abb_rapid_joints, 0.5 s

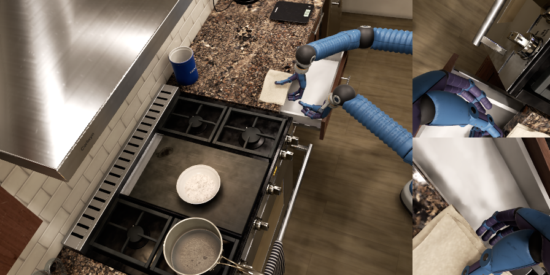R joints 71 61 -39 93 69 -102 -122, 809 -604 900, 66 -38 -65, -47 47 -75, 84, tips 15 -8 141, 23 91 142, 6 91 142, -11 92 137. L joints 103 -3 -85 73 -97 61 22, 807 -425 950, 48 -82 -31, 23 -22 95, 31, tips 15 -19 144, 23 -64 142, 6 -64 142, -11 -65 137. Torso joints 207. Camera 1418 565 2310, -9 -61 -79, -92 36 -17
T_ROB_R: MoveAbsJ [71.3,61.0,-39.3,93.2,69.3,-101.8,-122.1], vmax, fine, tool0;
T_ROB_R: g_MoveTo 84.2;
T_ROB_R: Set_thumb [14.9,-8.1,141.0];
T_ROB_R: Set_index [23.0,91.2,142.2];
T_ROB_R: Set_middle [6.1,91.1,141.9];
T_ROB_R: Set_ring [-10.8,92.0,137.4];
T_ROB_L: MoveAbsJ [103.5,-3.4,-84.6,73.1,-96.6,61.2,21.6], vmax, fine, tool0;
T_ROB_L: g_MoveTo 30.7;
T_ROB_L: Set_thumb [14.6,-18.5,144.5];
T_ROB_L: Set_index [22.8,-64.0,141.9];
T_ROB_L: Set_middle [5.7,-64.5,141.8];
T_ROB_L: Set_ring [-10.8,-65.2,137.3];
Set_torso [207.3];

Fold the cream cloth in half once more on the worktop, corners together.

T_ROB_R: MoveAbsJ [70.7,60.5,-39.6,92.4,68.5,-100.7,-122.5], vmax, fine, tool0;
T_ROB_R: g_MoveTo 84.4;
T_ROB_R: Set_thumb [14.8,-7.8,141.0];
T_ROB_R: Set_index [23.1,91.0,142.2];
T_ROB_R: Set_middle [6.1,91.5,142.0];
T_ROB_R: Set_ring [-10.8,91.8,137.4];
T_ROB_L: g_MoveTo 30.8;
T_ROB_L: Set_thumb [14.7,-18.4,144.5];
T_ROB_L: Set_index [22.8,-63.6,142.0];
